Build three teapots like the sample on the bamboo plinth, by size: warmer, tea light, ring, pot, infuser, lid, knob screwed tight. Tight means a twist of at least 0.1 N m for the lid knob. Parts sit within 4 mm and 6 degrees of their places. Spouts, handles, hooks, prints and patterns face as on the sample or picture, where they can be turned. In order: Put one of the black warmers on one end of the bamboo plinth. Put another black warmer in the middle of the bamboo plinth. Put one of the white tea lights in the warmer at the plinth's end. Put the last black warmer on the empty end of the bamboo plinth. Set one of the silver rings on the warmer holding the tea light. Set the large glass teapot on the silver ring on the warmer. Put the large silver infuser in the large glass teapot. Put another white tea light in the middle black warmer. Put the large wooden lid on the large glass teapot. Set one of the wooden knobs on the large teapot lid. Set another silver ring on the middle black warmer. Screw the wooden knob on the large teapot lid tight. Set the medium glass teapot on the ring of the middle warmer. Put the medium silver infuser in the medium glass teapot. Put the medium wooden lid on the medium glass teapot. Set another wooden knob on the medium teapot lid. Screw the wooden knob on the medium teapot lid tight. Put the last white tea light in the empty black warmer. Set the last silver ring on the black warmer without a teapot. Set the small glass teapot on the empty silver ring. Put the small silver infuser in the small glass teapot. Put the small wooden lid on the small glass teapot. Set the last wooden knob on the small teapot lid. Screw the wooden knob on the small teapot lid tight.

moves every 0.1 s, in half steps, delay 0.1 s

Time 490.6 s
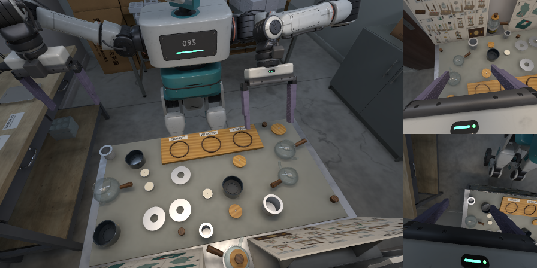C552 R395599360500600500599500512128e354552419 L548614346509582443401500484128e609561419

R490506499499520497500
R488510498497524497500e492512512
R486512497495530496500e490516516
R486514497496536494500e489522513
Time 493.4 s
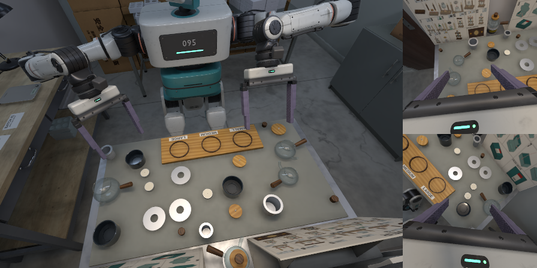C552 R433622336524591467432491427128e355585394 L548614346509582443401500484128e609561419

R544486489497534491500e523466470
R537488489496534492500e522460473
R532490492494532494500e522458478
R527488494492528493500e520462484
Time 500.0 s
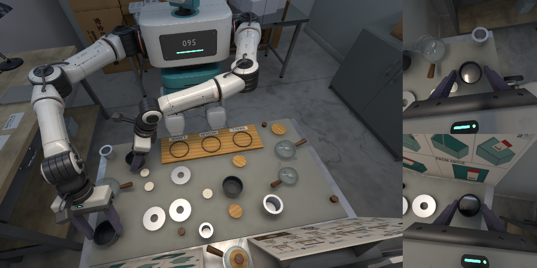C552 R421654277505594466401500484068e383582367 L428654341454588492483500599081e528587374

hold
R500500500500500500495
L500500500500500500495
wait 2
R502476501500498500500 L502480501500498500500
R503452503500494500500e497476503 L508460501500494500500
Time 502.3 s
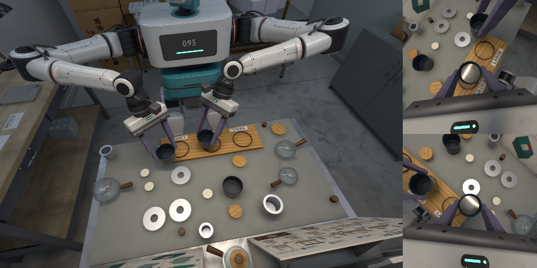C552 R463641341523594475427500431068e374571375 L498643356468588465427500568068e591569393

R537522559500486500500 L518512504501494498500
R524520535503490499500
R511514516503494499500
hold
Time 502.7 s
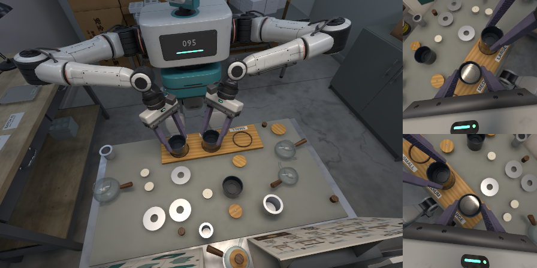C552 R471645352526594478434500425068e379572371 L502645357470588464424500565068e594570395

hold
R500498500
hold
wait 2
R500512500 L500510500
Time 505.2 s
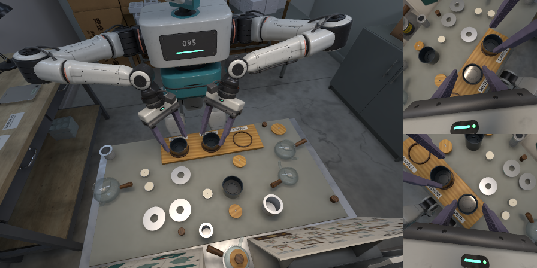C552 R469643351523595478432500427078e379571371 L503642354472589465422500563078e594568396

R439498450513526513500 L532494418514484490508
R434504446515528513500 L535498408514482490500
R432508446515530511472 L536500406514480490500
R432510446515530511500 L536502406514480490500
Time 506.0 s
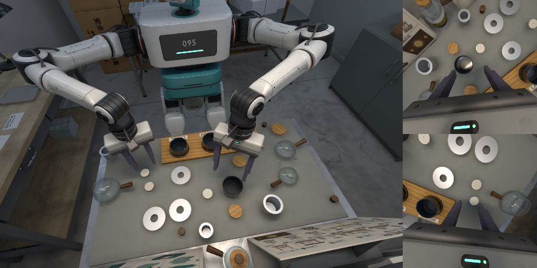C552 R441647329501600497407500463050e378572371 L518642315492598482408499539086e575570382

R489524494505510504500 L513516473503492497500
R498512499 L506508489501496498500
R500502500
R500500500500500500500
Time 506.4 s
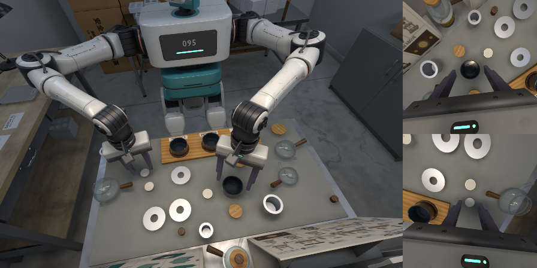C552 R440650328500600500406500467050e379574370 L519645312494599484406500535086e572572380

hold
hold
hold
R502516501e503500499 L500512500
R501534498e503506497 L500526500e500504500
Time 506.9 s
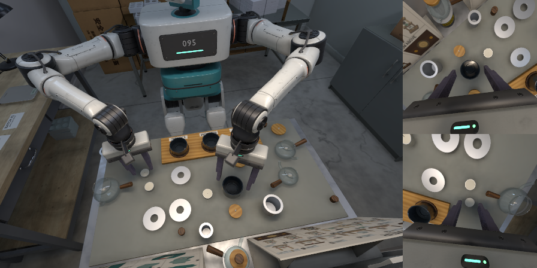C552 R440650328500600500406500467050e379574370 L519645312494599484406500535086e572572380

R501538498 L500538500
R500530500 L500536500
R500518500 L500530500
L500520500
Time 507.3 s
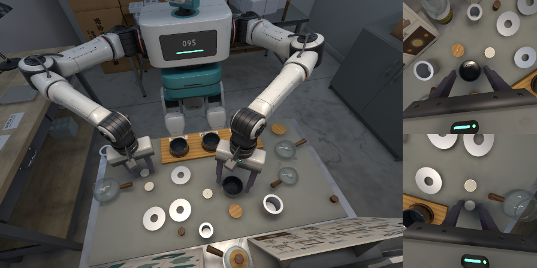C552 R440658328500600500406500467050e380576370 L519652312494599484406500535086e572574379

L500512500
L500506500
hold
hold
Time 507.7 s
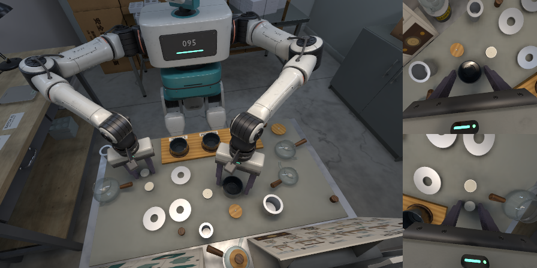C552 R440658328500600500406500467050e380576370 L519654312494598484406500535086e572575379

R500500500500500500480 L502500501500500500479
hold
L501500498
hold
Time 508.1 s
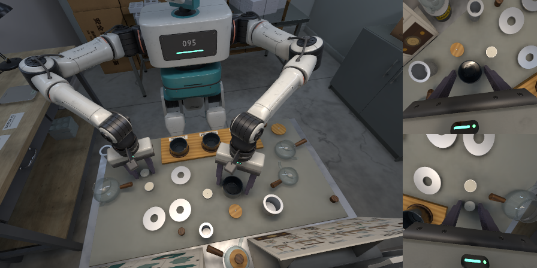C552 R440658328500600500406500467039e380576370 L519655312494598484406500535086e572575379

hold
hold
hold
hold
R500482500500496500500 L501480503
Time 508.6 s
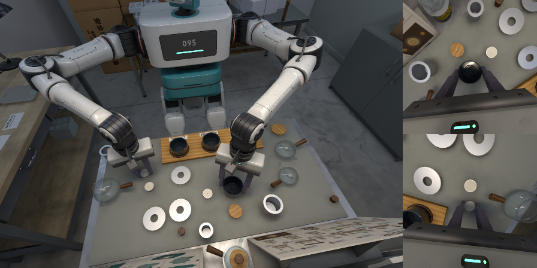C552 R440658328500600500406500467031e380576370 L519655312494598484406500535067e572575379

R501464503500492500500 L501460509
R506444506500486500500 L508452528
R515432511500480500500 L516458554
R532438525500478500500 L523468575
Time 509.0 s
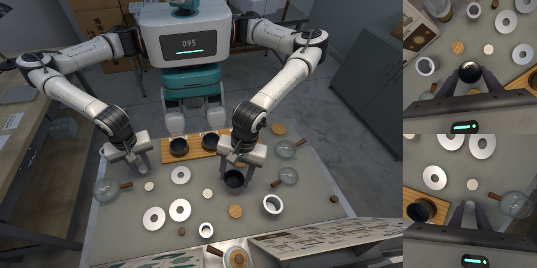C552 R441649329500600500408500460031e379573370 L520647316494598484406500535067e574572381

R550452540500476500500 L527480589
R560468548500474500500 L530492594
R567482552500474500500 L529496596
R568492554502474501500e542482482 L529500596e552488551
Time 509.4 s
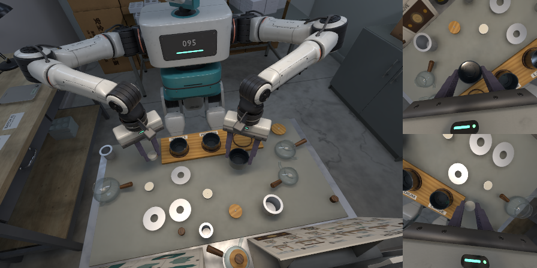C552 R452640337500600499418500443031e383569369 L526643336494598483406500535067e588567391

R568496556502476501500 L529502596
R564502553500478500500 L526506591
R559508545501478498500 L525508584
R540516530501482498500 L518514561
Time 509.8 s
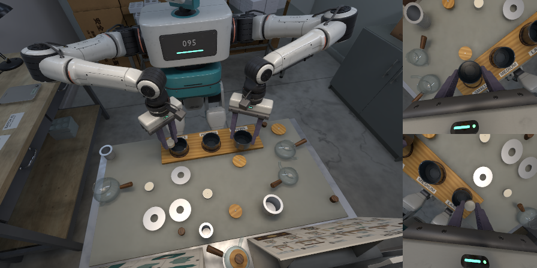C552 R467639349499600499429499429031e392565365 L532643356494598483406500535067e600566403

R521518518501490498500 L511518537
R508512507 L505514516
R503504503502498501500
hold
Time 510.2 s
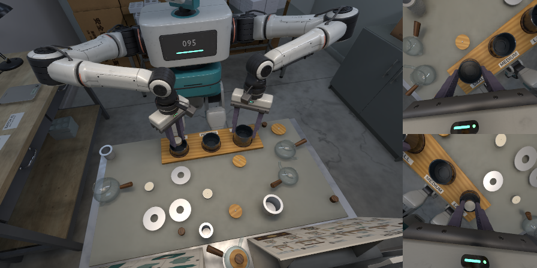C552 R471642353500600500435500424031e397567363 L535646363494598484406500535067e605568408

hold
hold
R500514500 L500510500
R500530500 L500522500
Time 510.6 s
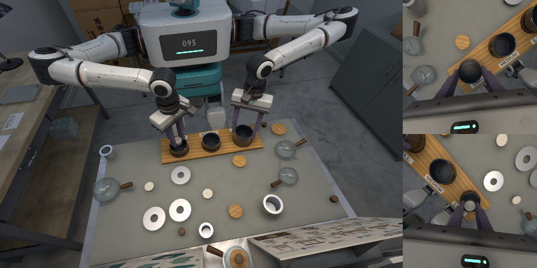C552 R471642353500600500435500424031e397567363 L534646363494598484406500535067e604568408

R500542500 L500524500
R498542499498500499500 L500520500
R500536500
R500526500
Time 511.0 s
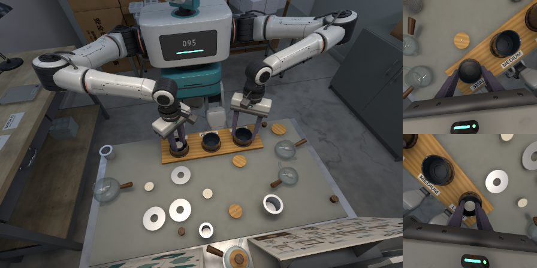C552 R471652353500600500435500424031e398571362 L535651363494598484406500535067e604570407

R500514500 L500500500
hold
hold
R500500500500500500504 L500500500500500500510
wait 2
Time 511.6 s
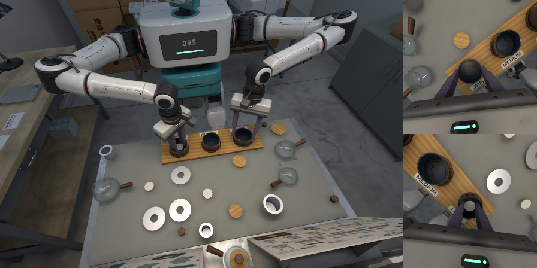C552 R471654353500600500435500424031e398572361 L535651363494598484406500535067e604570407

hold
hold
hold
R500490500 L500490500
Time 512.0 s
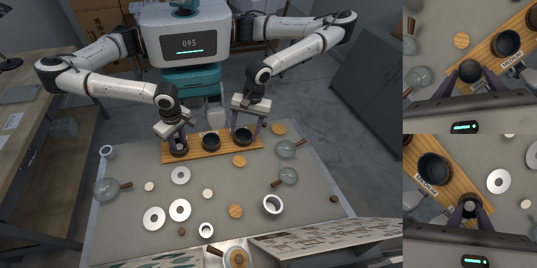C552 R471654353500600500435500424035e398572361 L535651363494598484406500535077e604570407

R500474500 L500470500e498482506
R500452500501502498500e496472507 L493460496e495476503
R501432498499504497500 L482462490497504501500
R495418496496510494500 L463474477495506503500
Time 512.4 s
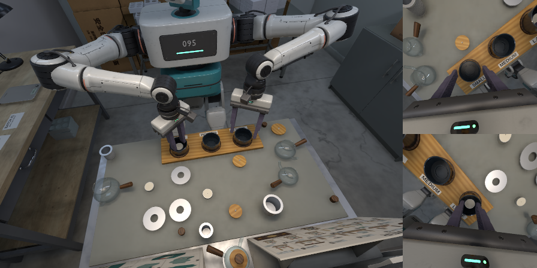C552 R471646353501600500434500425035e397569362 L533645362494598484407500536077e604567408

R484416492491516491500 L441486461491510503500
R463430484487520487500 L420494448490512505511
R442448477485522487500 L412498443490514505500e444490441
R427466473485524489500 L410500442487514506500
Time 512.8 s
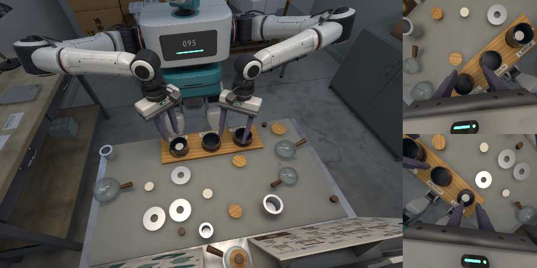C552 R465630350508599491425500434035e388562368 L520642353489597478410500543078e597565399

R417478470485524489500 L409502444487514506500
R415488470485524489500 L409502444487514506500
R413492469484524490500 L410502442487514506500
R411494468484524492500e430526571 L410506442489514509500
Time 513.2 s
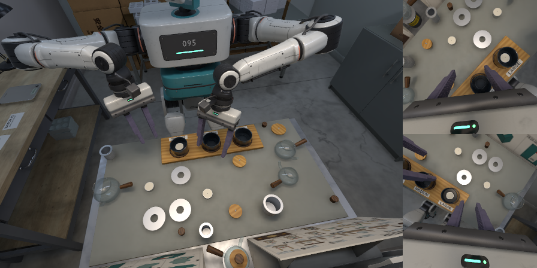C552 R447625344514596477414501449035e369566381 L500642341483594471415500552088e582565387

R411498468482522492500 L410508442489514509500
R415502470482522492500 L413512445489514509500
R418504473483522494500 L418518449489514509500e439520473
R436508477486518497500 L436524459489510507500e454524480
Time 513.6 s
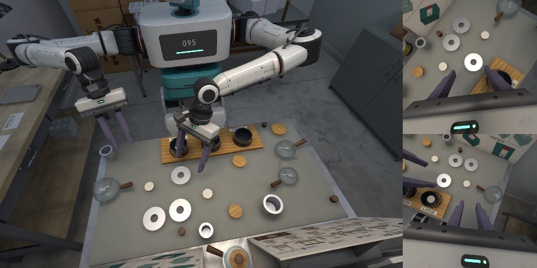C552 R428625337515591462407501464035e355573397 L480645329474591467421500561088e568570379

R459516484490512499500 L462530475492508506500e475528487
R480514491494508498500 L484526486e493516496
R492506497 Le500504500
L500502500
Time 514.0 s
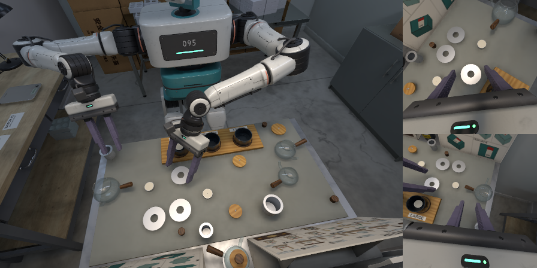C552 R420627334514588455404500472035e350578406 L472650324470588465424500565088e561574376

hold
hold
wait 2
L500516500
L500532500
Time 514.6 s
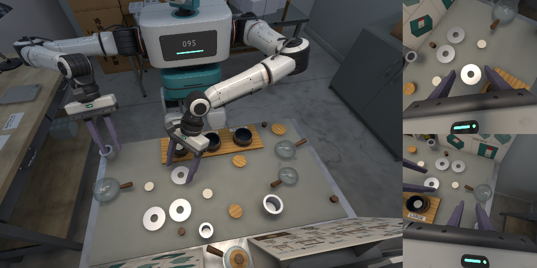C552 R420627334513588455404500472035e350579406 L472650324470588464424500565088e561575376

L500532500
L500522500
L500516500
L500508500
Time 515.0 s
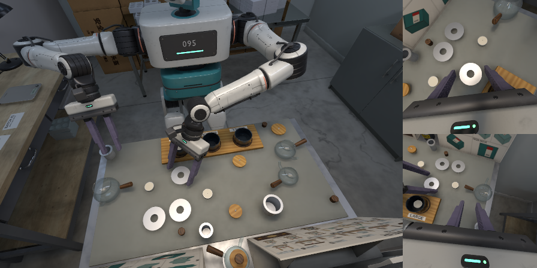C552 R420627334513588455404500472035e350579406 L472656324470588464424500565088e560578375

L500502500
L500500500500500500480
hold
hold
hold
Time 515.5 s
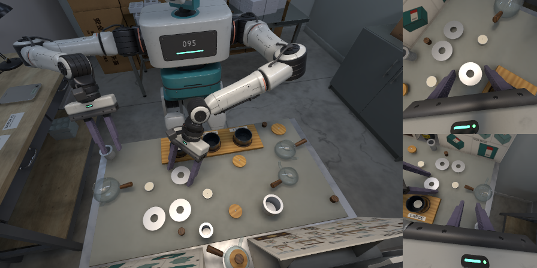C552 R420627334513588455404500472035e350579406 L472657324470588464424500565088e560578375

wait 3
L500500500500500500497
hold
hold
R497492491502502501538 L500480500500502500500
R492484478504504501500 L499456502500506500500
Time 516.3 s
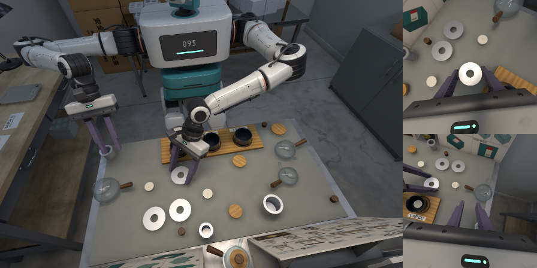C552 R420627334513588455404500472035e350579406 L472657324470588464424500565071e560578375

R485490457506504502500 L497430509500508500500
R479500438508506503500 L492418523500510500500
R474510426509508503500e526480454 L484430547500512500500
R473520423509510503500 L477452570500512500500
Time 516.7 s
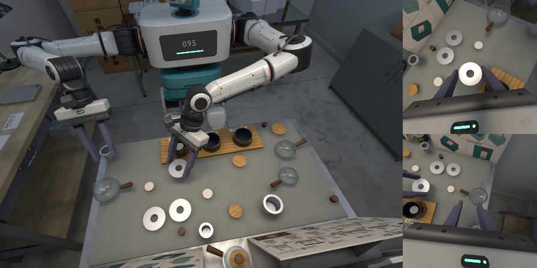C552 R417625325511590458403500475055e353576400 L472644326468588466428500569071e563572377

R476530433508510503500 L472476583500512500500
R481540449508508503500 L473496582500512500500
R489540471506506502500 L480512561500510500500
R496534488502504501500 L488520536502506501500
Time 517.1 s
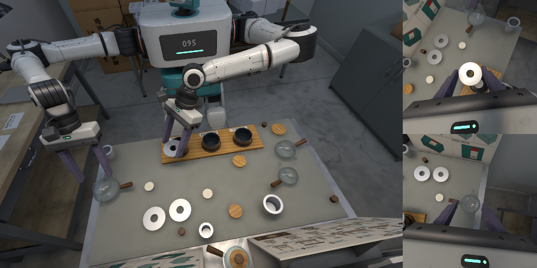C552 R412632311507594465402500482073e358574391 L466637343465588468434501575071e563566378

R497520497 L495516515502504501500e498500499
L499506504
R500500500500500500500
hold
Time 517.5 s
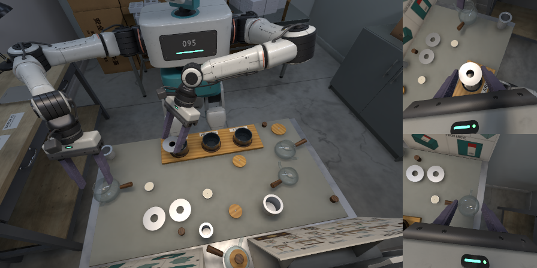C552 R411636309506594466401500484073e359575390 L465640348464588470437500577071e563566378

hold
hold
R502516501 L512504508506500494500
R502530501 L521510518511500485500
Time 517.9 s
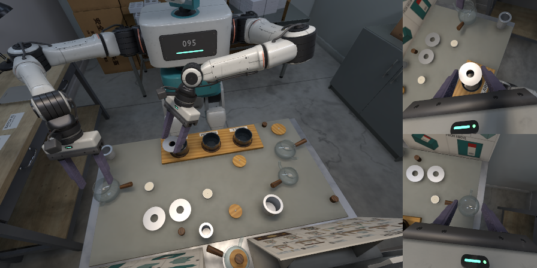C552 R411637309506594466401500484073e359575389 L465640348464589471437500578071e563567378

R500534500 L523514518512500483500
R499528502 L522516516511500487500
R500516500 L513516511507500492500
R500506500 L503514503
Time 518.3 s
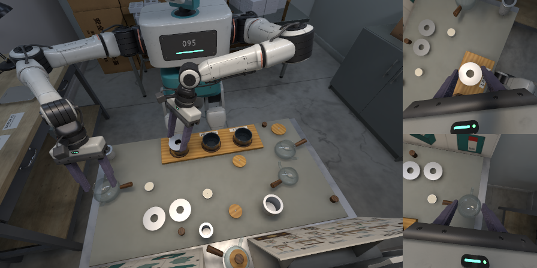C552 R411643309506594466401500484073e359577389 L470643352474594478437500577071e561566378

L496510499
L495508496499500502500
L497508497496500507500
L501506498490500511500
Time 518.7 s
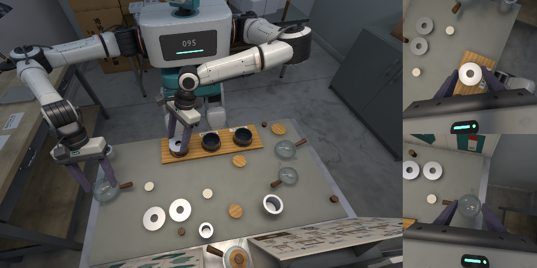C552 R411644309506594466401500484073e359578389 L469646351473594478437500577071e560567377

L504506501489500515500
L503506503489500515500
hold
L501506503499500502500
